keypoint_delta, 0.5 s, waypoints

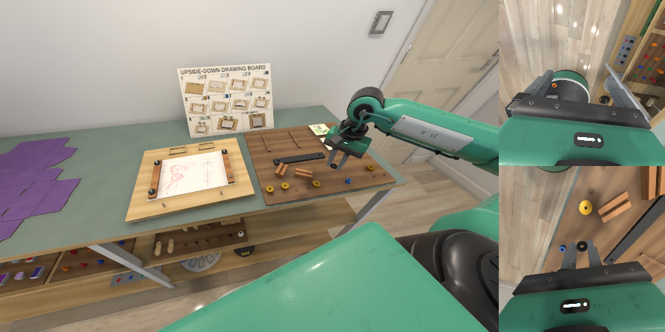R 289 399 397, 1 100 0, -77 0 64, 22. L -612 442 -181, 1 100 0, -21 0 98, 110. Base. Head -23 46. Camera 486, 0 72 70, 100 0 0

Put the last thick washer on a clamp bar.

R296501492484499516514499486 L500500500 B500500500
